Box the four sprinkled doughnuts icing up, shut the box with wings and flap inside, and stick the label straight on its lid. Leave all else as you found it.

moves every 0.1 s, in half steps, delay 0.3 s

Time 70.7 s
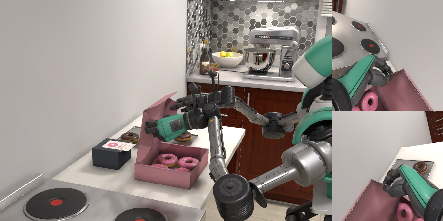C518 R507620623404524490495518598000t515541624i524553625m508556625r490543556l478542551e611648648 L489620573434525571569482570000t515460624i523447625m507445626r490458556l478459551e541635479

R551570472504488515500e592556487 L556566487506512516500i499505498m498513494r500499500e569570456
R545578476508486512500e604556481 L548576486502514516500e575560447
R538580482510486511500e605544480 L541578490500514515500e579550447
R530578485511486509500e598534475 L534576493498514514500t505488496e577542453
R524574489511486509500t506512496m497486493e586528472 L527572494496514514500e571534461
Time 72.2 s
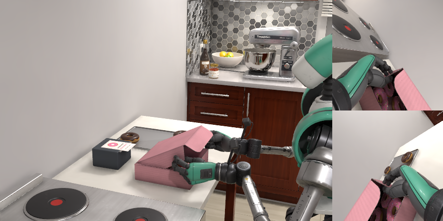C518 R528647615401500484484503599004t516537625i524555625m507558627r490543556l478542551e648668638 L509647565437501578578497563003t516462624i524445625m505443627r490457556l478458551e572662463

Rt503513496i499495498m499488494 Lt502487496i498505499m500513494
R500504500499494497500t501506499i500498500m500495498 Lt501495499i499502500m500505498
R501508498498492495500t500499500i500501500m500501500e512496503 Lt501500500i500499500m500499500e509504495
R501508498498492495500t500499500e513498501 L499506502499504497500t500501500
Rt500499500i499501500m500502500 Lt501501500i500498500m500498500
Rt500499499i500501499m500502499 Lt501502500i500498500m500498500
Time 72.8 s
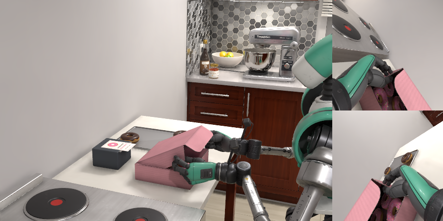C518 R528648615401500484484503599006t515536625i524556626m507558627r490543556l478542551e649668638 L509647565438502578578497562005t515464625i524445626m505443627r490457556l478458551e573662463

Rt500496499i500504499m500504499 L499500502t501504500i500495500m499495500
Rt500490499i500511499m499510499r500499502l500499501 Lt500511499i500489499m500489498r500500503l500501501
Rt500485500i499517499m499513499r500498506l500498505 Lt499514499i500483499m501486498r500502506l500502505
Rt500483500i500518500m500515499r500498505l500498504 Lt499517500i500482500m501484499r500504505l500501504
Rt500482500i500517500m500516499r500497505 Lt499518500i500483500m501484500r500502505l501501506
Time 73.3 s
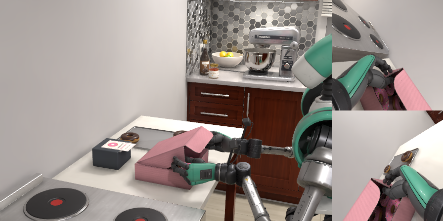C518 R528649614402502481481504598022t515529624i524564625m506566626r490542557l478541551e650668638 L509648565439502579579497561021t516471625i524436625m505434626r490457557l478459551e573662463

Rt500488500m500511500r500498503l501499503 Lt500518500i500484500m501483500r500499503
Rr500499503l501499503 Lt500519500i499483500m501483500r500499503l501501504
Lt500516500i499486501m500484500r500500502l500500502
Rr500500502l500500502 Li499490500
Rr500501502 Li500495500r500501501
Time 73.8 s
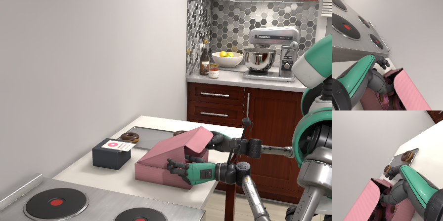C518 R528648614402502481481504598060t515509624i524584625m506584625r490539564l479539557e650668638 L509648565439502579579497561076t515499625i524408625m506408626r490459564l479461559e573662463

hold
Rl500500501 Lr500500501
Re506508487 L501500498e512508503
Re508510482 Le518512503
R502500501e511510481 Le520512504
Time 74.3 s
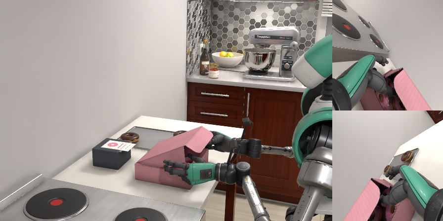C518 R528648614402502481481504598060t515509624i524584625m506584625r490540566l478539559e650668638 L509648565439502579579497561090t515506625i524401626m506401626r490460566l478461559e573662463

R504502500501498498500e513506486 L505502498498502499500
R510506498502496496500e517504490 L510508498494504498500e517506492
R519510495505492493500 L517514490487508494500e524500480
R528516497507488490500 L523518482480514491500e528490466
R530508522509482484500 L512508466474518489500
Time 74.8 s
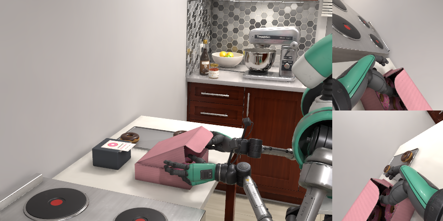C518 R529649614402503480480504598060t515509624i524584625m506584625r490540566l478539560e653670634 L510648565440504580580497560090t515506625i524401626m506401626r490460566l478461559e577664463

R525494548510478482500e547440568 L491494455472520488500
R517476557512476481500e536424579 L471482451471520487500
R508466551512476481500e519406587 L460480450469520487500
R500452535512476481500e499392589 L454480461469520487500
R496440520512478481500e486388579 L445482470469520487500
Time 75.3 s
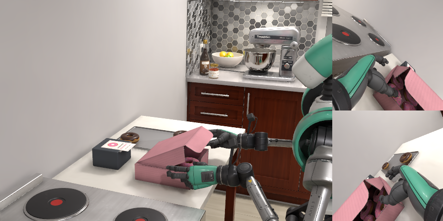C518 R535650621408518465465500594060t515509624i524584625m506584625r490540566l478539560e663658648 L511650556454527584588501548090t515506625i524401626m506401626r490460566l478461559e576652448

R491434507511478479500 L438484482471520486500
R486428498511476479500 L432486491471522486500
R483424493511476479500 L433490499474526489500
R482424490511476481500 L432494506478530491500
R482426486511476481500 L439498511485534494500
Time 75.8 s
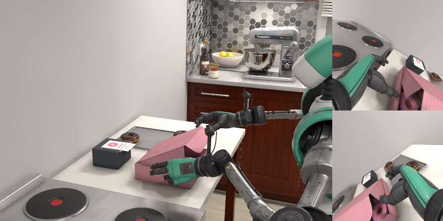C518 R534634625423539449444498583060t515509624i524584625m506584625r490540566l478539560e659632667 L496647550476556580596501528090t515506625i524401626m506401626r490460566l478461559e566633441

R482430481511476481500 L444500513492536494500
R478436475511476479500 L448504515495538496500
R474442469511476479500 L453506519498538499500
R470448463512476481500 L456508520500538500500
R469454461512476481500 L459508519501538498500
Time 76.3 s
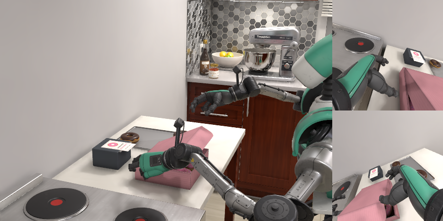C518 R530618621441555441430501572060t515509624i524584625m506584625r490540566l478539560e645626670 L483647552501564577600498501090t515506625i524401626m506401626r490460566l478461559e557630447

R465462455511476481500 L465508522501540498500
R463468449511476481500 L469510526503540499500
R460476441512476481500 L475512528502538501500
R457480438512478481500 L480516531502538501500
R458482436512478481500 L488518534502538501500
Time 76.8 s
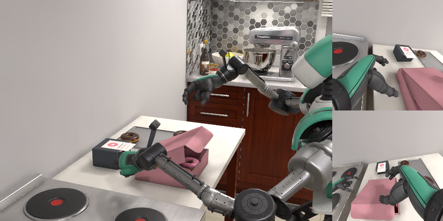C518 R522608610465569437417509555060t515509624i524584625m506584625r490540566l478539560e618624665 L474648557527563573594497467090t515506625i524401626m506401626r490460566l478461559e548633461

R458482436511478481500 L497522538502538501500
R458490436510478482500 L508532547502534501500
R459498439512478483500 L517542553500528500500
R472514458507484488500 L522544551500516500500
R487526479 L521536542500506500500
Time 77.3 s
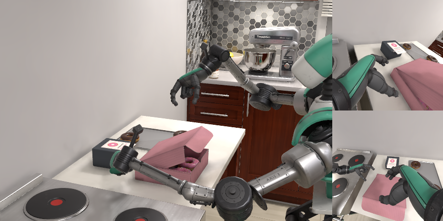C518 R512605594491579440410519539060t515509624i524584625m506584625r490540566l478539560e595614652 L472654566550561561578499438090t515506625i524401626m506401626r490460566l478461559e540634482

R497530497500500500500 L518530529
R502520501 L513516521
L507508509
L502504501
R501500498
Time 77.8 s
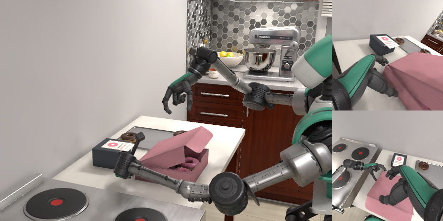C518 R509610589500582442408523533060t515509624i524584625m506584625r490540566l478539560e590614647 L477663576555561557573498432090t515506625i524401626m506401626r490460566l478461559e540637489

hold
hold
hold
hold
R501500503
hold
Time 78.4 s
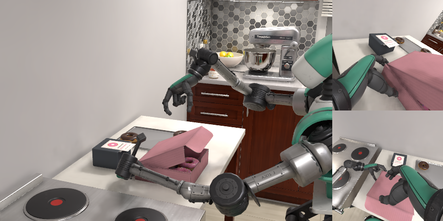C518 R509610588499582442408522533060t515509624i524584625m506584625r490540566l478539560e590614647 L477663576555561557573498432090t515506625i524401626m506401626r490460566l478461559e540637489

hold
hold
R505504498503500503500 L503498499
R513512495505500509500 L505494498
R525524491506500518500e529522528 L509492495501498503500
R538534488509502525500 L511490496e505502474
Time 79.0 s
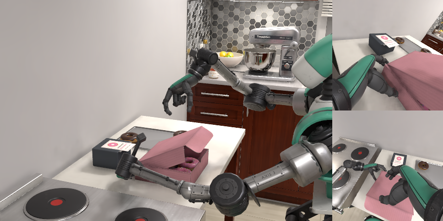C518 R509611589499582443408522533060t515509624i524584625m506584625r490540566l478539560e591614648 L477663576555561557573498432090t515506625i524401626m506401626r490460566l478461559e540637489

R548546486511502531500 L512492497501498503500
R551548483514502534500 L508492497
R552554481513502536500 L505498498
R547554481512500533500
R526558490509500525500
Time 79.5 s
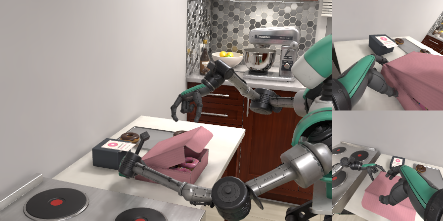C518 R518620586479584450406497535060t515509624i524584625m506584625r490540566l478539560e602623656 L479661575553562559574500433090t515506625i524401626m506401626r490460566l478461559e541638484

R503558499507500518500
R489554504506500516500
R484546506504500515500
R481542509505500513500
R476538509505500513500
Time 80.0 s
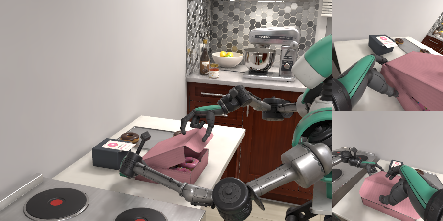C518 R522634584460581457410474534061t515509624i524584625m506584625r490540566l478539560e613633659 L479661575553562559574500433090t515506625i524401626m506401626r490460566l478461559e541638484

R476536509504500511500t499502500
R483536508501500507500t499504500e512512498
R499540502503502512500t499505500e522518501
R512542497506502516500t499506500
R516536494501500503500t499506500 Li500502500
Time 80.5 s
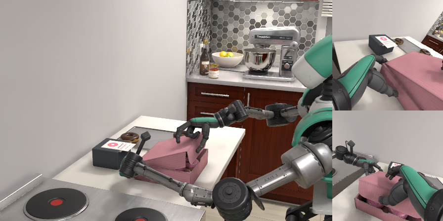C518 R517645586452578460413463533063t516506624i524584625m506584625r490540566l478539560e617638659 L479661575553562559574500433091t515506625i523399625m506401626r490460566l478461559e541638484

R511524496494500484500t499506500r500500501 Li500503500
R505514498488500471500t499506500
R503508497486500466500t500506500 Li501503501
R503506497486500466500t500505500r500500499 Li501503501
R505506498489500469500r500500499
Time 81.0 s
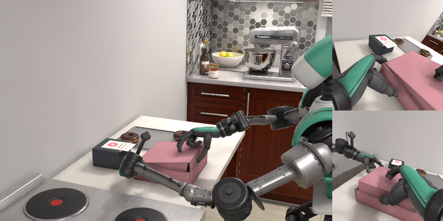C518 R520651585456580459411468534061t514509624i524584625m506586625r490540567l478539560e619640659 L479661575553562559574500433091t515506625i523400625m506401626r490460566l478461559e541638484

R505506498492500477500m500497500
R504504500495500487500t501498500
R503504499t501496500
R500504500499500497500m500497500
Rm499497500
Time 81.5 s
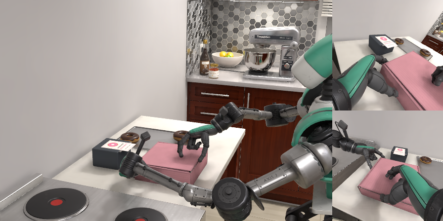C518 R521653584474584452407492535057t515513624i524584625m507585625r490540566l478539560e615637658 L479661575553562559574500433090t515506625i524401625m506401626r490460566l478461559e541638484

Rt500499500
R503500499
R503498499t500503500i500496500m499496500
R503488499504502502500t500509500i500491500m500491500 L498498499
R498476499507504503500t500512500i500487500m500488500 L496498500i500501501
